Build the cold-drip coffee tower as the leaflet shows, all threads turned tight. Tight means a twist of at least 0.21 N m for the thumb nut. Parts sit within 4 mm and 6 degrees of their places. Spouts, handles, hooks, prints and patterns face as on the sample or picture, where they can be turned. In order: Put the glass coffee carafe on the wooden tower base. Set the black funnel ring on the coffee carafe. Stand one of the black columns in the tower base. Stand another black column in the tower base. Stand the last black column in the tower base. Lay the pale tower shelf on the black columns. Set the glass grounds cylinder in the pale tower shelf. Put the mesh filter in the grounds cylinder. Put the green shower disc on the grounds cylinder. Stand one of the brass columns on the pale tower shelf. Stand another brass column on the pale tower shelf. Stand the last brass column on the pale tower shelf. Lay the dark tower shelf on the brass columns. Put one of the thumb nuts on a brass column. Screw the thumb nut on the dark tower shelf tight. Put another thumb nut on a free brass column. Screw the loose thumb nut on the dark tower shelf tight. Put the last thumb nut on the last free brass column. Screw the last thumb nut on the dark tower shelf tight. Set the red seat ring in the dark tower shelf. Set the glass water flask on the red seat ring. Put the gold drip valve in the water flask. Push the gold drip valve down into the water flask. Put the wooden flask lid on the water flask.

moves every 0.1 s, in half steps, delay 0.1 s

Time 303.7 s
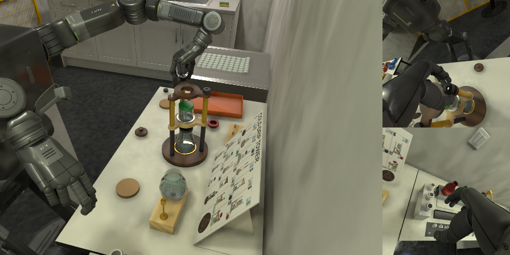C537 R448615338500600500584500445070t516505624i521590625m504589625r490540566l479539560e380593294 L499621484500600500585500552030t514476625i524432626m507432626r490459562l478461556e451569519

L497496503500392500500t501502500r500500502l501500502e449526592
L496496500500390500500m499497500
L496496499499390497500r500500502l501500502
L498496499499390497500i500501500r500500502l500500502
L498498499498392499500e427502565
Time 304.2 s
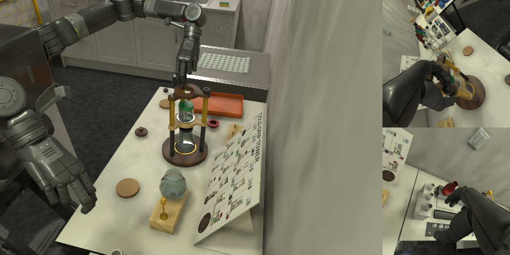C537 R448615339500600500584500445070t516505624i521590625m504589625r490540566l479539560e380593294 L499621485500600501503499600036t515478625i524428626m506428626r490459565l479461559e435574541

L498498499498396499500
L497496497500404500500
L497496497500410500500
L497498497500414500500
L498498499500416500500
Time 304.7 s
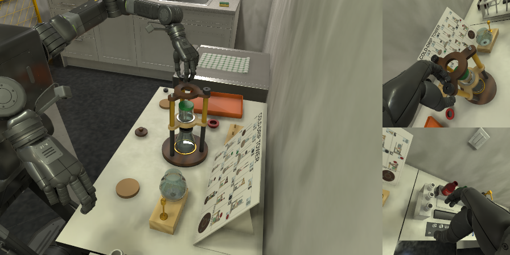C537 R447615339500600500584500445070t516505624i521590625m504589625r490540566l479539560e380593294 L499621485499600500427499568035t515478625i524429626m506428626r490459565l478461559e422574550

L498498499500414500500e501512503
L500498500501408498500e517518494
L500500500501404498500
L501498498500400500500
L501496498500394500500
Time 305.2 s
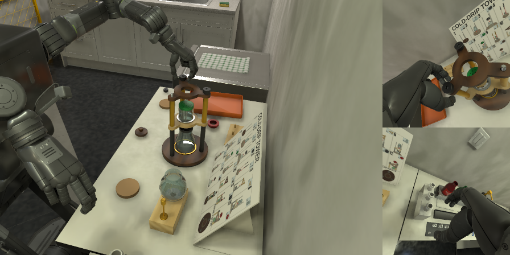C537 R447615339500600500584500445070t516505624i521590625m504589625r490540566l479539560e380593294 L499621485500600499400499492035t515478625i524429626m506428626r490459565l478461559e427573547

L500498500502390501500
L500498500502392501500e566456424
L500498500502404501500e557460425
L500498500502420501500
L497498501502454501500
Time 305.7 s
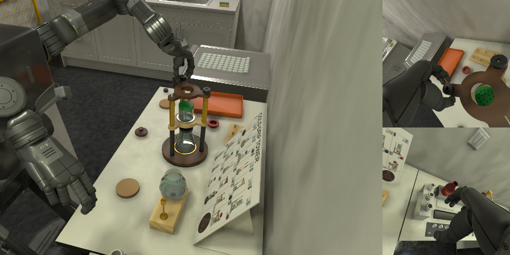C537 R448615338500600500584500445070t516505624i521590625m504589625r490540566l479539560e380593294 L499621485500600500442500418035t515478625i524429626m506428626r490459565l478461559e442564530

L497498501500482500500
hold
hold
hold
Lt500493500i500506500m500506500
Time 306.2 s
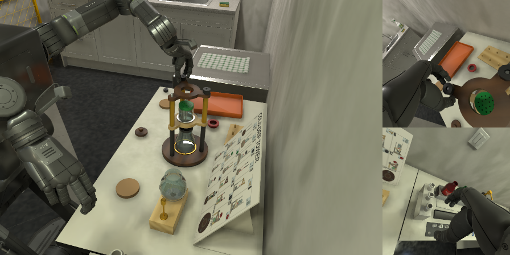C537 R447615339500600500584500445070t516505624i521590625m504589625r490540566l479539560e380593294 L499621485500600500449500414035t515478625i524429626m506428626r490459565l478461559e443564529

L498498499501506503500
L497498501501530503500i500505499m500506499e484498520
L497498501500558500500t500495499i500504499m500502499
L497498503498584499500t500498499i500501499m500502499
L497498503498602499500t500498499i500501500m500501500e440534571
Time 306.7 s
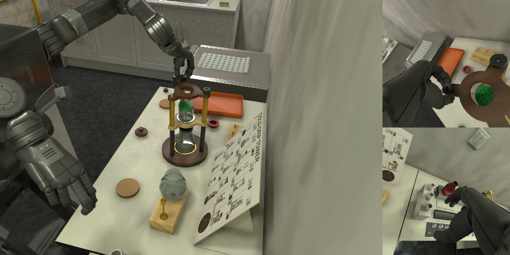C537 R448615338500600500584500445070t516505624i521590625m504589625r490540566l479539560e380593294 L499621485499600500421499439023t515472625i524434625m506434625r490459565l478461559e437566536

L497498501498608499500
L498498499498610499500
L498498499499602497500t499493498i499503499m500503499l500500499
L499498502499598497500t500489497i499505498m500505498r500500497l501500497
L500498500500594500500t500488497i499506498
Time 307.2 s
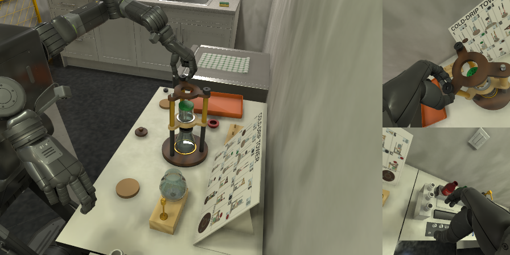C537 R447615339500600500584500445070t516505624i521590625m504589625r490540566l479539560e380593294 L499621485499600500404499528022t516471624i524434625m506435625r490459565l479461558e423577550

L500498500500592500500t500488497m500505498r500500497e491510507
L500496500498592499500r500500497l501500498
L500496500498590499500l501500498
L499496497501592498500t499488497i499507498m500505498r500500497l500500498
L499496497501598498500r500500497l500500498
